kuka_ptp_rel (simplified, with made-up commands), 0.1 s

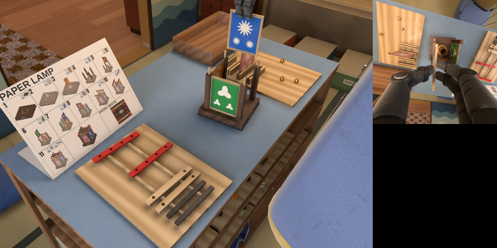R joints 112 51 -118 108 -75 11 30, 730 -348 370, -1 3 -100, -42 91 3, 0, tips 0 -11 175, 15 10 177, -15 9 178. Torso joints 915. Base. Camera 29 404 797, 60 -43 -68, -58 -81 0

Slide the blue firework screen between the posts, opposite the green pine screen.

PTP_REL {A1 -0.41, A2 0.45, A3 0.12, A4 -0.03, A5 0.51, A6 0.20, A7 -0.33}
GRIP(0.6)
